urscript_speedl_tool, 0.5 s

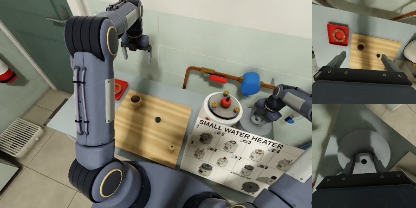R 534 726 393, 0 100 0, 28 0 -96, 55. L -91 499 607, 0 100 0, 96 0 -27, 110. Base. Head 20 56. Camera 811, 0 83 56, 100 0 0

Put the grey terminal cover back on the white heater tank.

speedl(in_tool([-0.002, 0.000, -0.226, 0.00, 0.00, 0.00]), a=5) # right
rq_move(158) # right
speedl(in_tool([0.000, 0.000, 0.000, 0.00, 0.00, 0.00]), a=5) # left
rq_move(0) # left
set_base([0.000, 0.000, 0.000])
set_head([0.00, 0.00])
